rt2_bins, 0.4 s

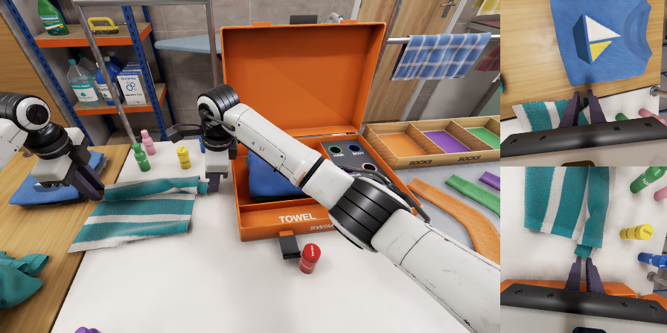R 584 52 820, 16 14 -98, 98 3 17, 12. L 586 355 820, 17 0 -99, 99 1 17, 20. Base. Head -5 42. Camera 153 -7 1268, 74 -7 -67, -9 -100 0

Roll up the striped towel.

0 128 140 128 128 128 128 232 128 128 128 128 128 128 215 128 128 128 128 128
